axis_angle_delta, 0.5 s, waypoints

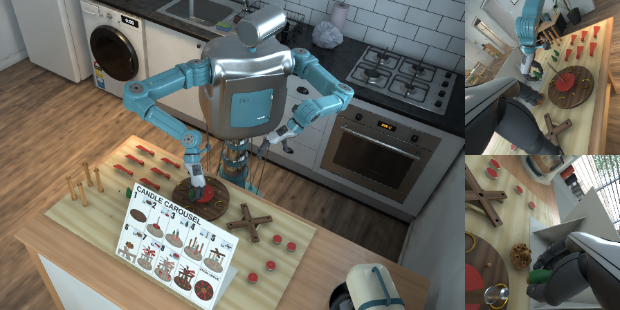R 497 -368 1048, 3 -23 -97, 99 10 0, 22, tips 15 27 124, 24 63 125, 6 64 125. L 478 -48 1181, 0 0 -100, -5 100 0, 96, tips 15 12 123, 21 -106 124, 4 -106 125. Base. Camera 1460 -623 2264, -66 27 -70, 31 95 8

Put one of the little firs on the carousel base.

right position: -4.8 8.8 -2.8; rotation: 0.03 0.02 1.00 11.4; gripper: 0.7; thumb: 0.1 0.9 -0.2; index: -0.1 -0.5 -0.2; middle: 0.0 -0.3 -0.1
left position: 0.0 0.0 0.0
base: 0.0 0.0 0.0
